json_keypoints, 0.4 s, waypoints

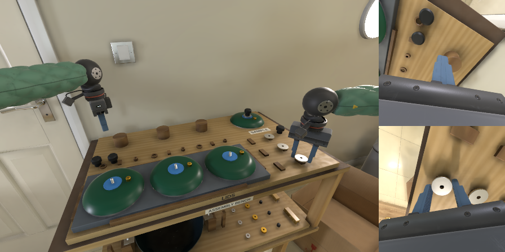R 553 -327 44, 0 0 -100, 82 57 0, 41. L 851 348 143, 0 0 -100, 97 25 0, 0. Base. Camera 182 187 455, 85 -23 -47, -28 -96 -4
{"right": {"points": [553.0, -326.4, 164.4, 528.0, -344.2, 44.4, 578.0, -309.4, 44.3]}, "left": {"points": [850.6, 348.9, 263.2, 860.3, 351.0, 143.2, 841.0, 345.9, 143.2]}, "base": [0.0, 0.0, 0.000]}

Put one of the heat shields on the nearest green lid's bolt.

{"right": {"points": [561.9, -285.6, 207.8, 539.0, -302.0, 87.8, 584.9, -269.9, 87.8]}, "left": {"points": [850.5, 348.7, 263.5, 860.1, 350.9, 143.5, 840.8, 345.8, 143.5]}, "base": [0.1, 0.0, 0.000]}
